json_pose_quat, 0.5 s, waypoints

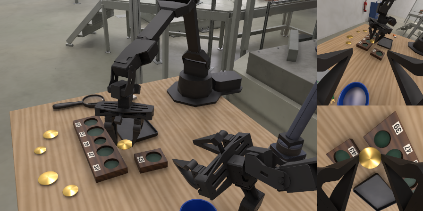R 409 -156 893, 7 12 -99, 90 -44 1, 42. L 321 64 1001, 45 -83 -32, -86 -50 11, 66. Camera 526 500 1400, -27 -82 -51, -95 31 0
{"right": {"position": [0.409, -0.156, 0.893], "rotation": [0.033, -0.845, -0.530, -0.063], "gripper": 0.042}, "left": {"position": [0.321, 0.064, 1.001], "rotation": [0.329, 0.721, -0.375, 0.481], "gripper": 0.066}}

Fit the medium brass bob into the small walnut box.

{"right": {"position": [0.358, -0.139, 0.875], "rotation": [0.038, -0.807, -0.587, -0.062], "gripper": 0.038}, "left": {"position": [0.322, 0.064, 1.001]}}
